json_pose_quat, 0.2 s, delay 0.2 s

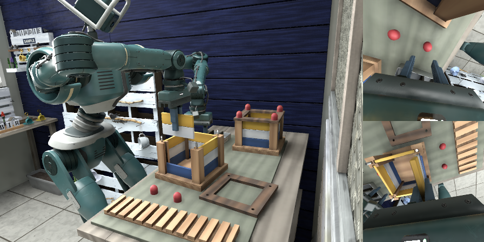R 410 -64 207, 0 0 -100, -13 -99 0, 8. L 364 199 65, 0 0 -100, -99 -11 0, 43. Base. Camera 820 -773 451, -47 84 -27, 88 47 -6
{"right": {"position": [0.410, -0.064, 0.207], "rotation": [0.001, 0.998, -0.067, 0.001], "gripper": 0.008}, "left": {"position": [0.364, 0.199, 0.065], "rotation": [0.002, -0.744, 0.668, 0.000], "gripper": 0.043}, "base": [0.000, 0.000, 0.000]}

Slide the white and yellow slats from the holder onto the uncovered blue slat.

{"right": {"position": [0.410, -0.065, 0.191], "gripper": 0.000}}
